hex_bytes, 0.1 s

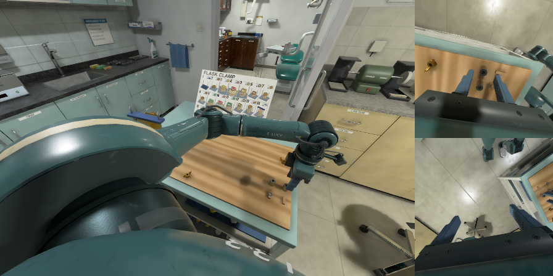R 428 190 -47, 0 100 0, -64 0 77, 110. L 293 449 293, 0 100 -1, -44 0 -90, 46. Base. Head 50 40. Camera 516, 0 65 76, 100 0 0

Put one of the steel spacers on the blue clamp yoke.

8008008008008008000007F37FC81B800800800B66800800800800800
